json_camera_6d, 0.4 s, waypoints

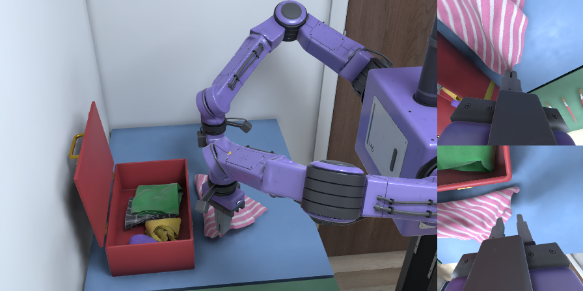R -10 57 1348, 2 82 57, -16 -56 81, 30. L 12 198 1159, 2 82 57, 74 37 -56, 2. Base. Camera 890, -2 -82 -57
{"right": {"position": [-0.010, 0.057, 1.348], "rotation": [-0.987, 0.107, -0.120, -0.160, -0.564, 0.810], "gripper": 0.030}, "left": {"position": [0.012, 0.198, 1.159], "rotation": [0.671, -0.435, 0.600, 0.741, 0.375, -0.557], "gripper": 0.002}, "base": [0.000, 0.000, 0.000]}

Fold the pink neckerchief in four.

{"right": {"position": [0.032, 0.051, 1.319], "rotation": [-0.914, 0.243, -0.324, -0.405, -0.519, 0.753], "gripper": 0.033}, "left": {"position": [0.012, 0.197, 1.159], "rotation": [0.672, -0.434, 0.601, 0.741, 0.375, -0.557], "gripper": 0.002}, "base": [0.000, 0.000, 0.000]}
